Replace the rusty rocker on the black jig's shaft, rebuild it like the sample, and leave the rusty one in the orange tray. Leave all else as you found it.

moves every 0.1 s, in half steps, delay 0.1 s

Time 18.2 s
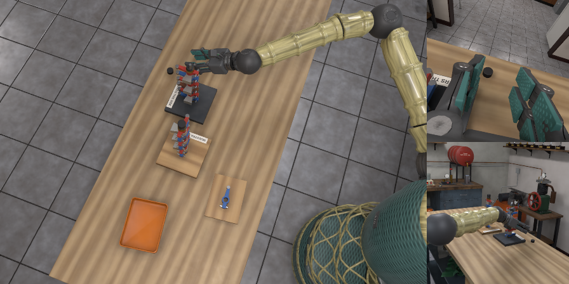C568 R495807455419549531535500594046e657761471

R550422458e539466501
R540420450498500499497e527464495
R524418443e508462488
R511418436e494458481
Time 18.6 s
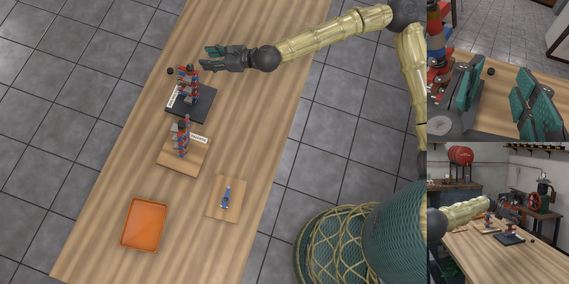C568 R507790447419549530535500594045e667754472

R497420434e479452474
R483424434e468452469
R467440444e455460465
R451460458e448472466
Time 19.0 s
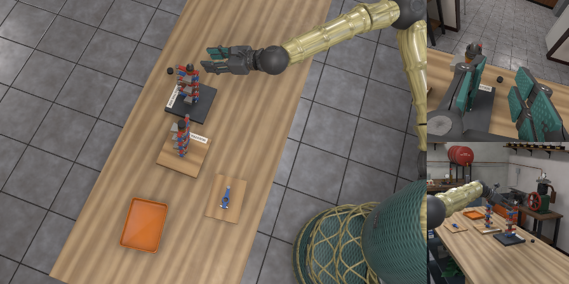C568 R507773433419550530535500594043e663744467

R440492482e445488471
R437514501e448502479
R451520509e461508488
R469516509e475508492
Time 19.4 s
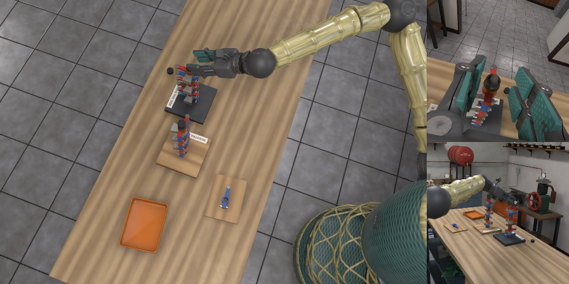C568 R495769428419550530535500594043e652741460

R486508506e488506497
Re496504500
hold
hold
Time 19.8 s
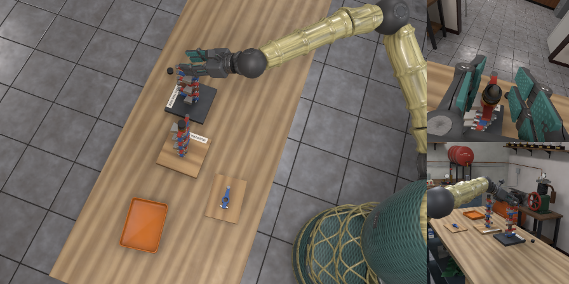C568 R490772430419550530535500594043e648742459

R500500500500500500460
R500500500500500500460
R501500498500500500460
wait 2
R500498500500500500460
